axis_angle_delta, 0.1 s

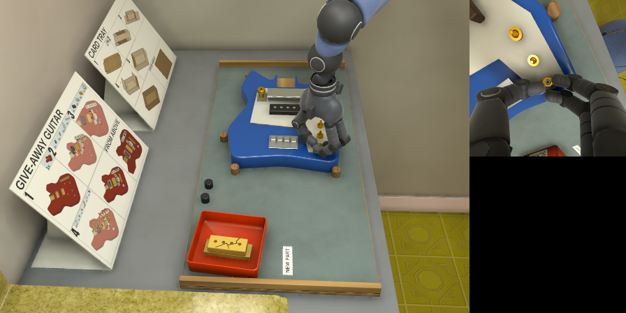R 669 -205 60, -1 0 -100, -92 39 1, 4, tips 0 -16 159, 15 15 161, -15 6 158. Base. Camera 490 762 911, 29 -68 -67, -93 -35 -5

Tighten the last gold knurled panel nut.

position: 0.2 -0.2 -0.1; rotation: -0.02 -0.01 -1.00 24.5; gripper: 0.0; thumb: 0.0 0.5 -0.3; index: 0.0 -0.7 -0.3; middle: 0.0 0.0 0.0
base: 0.0 0.0 0.0
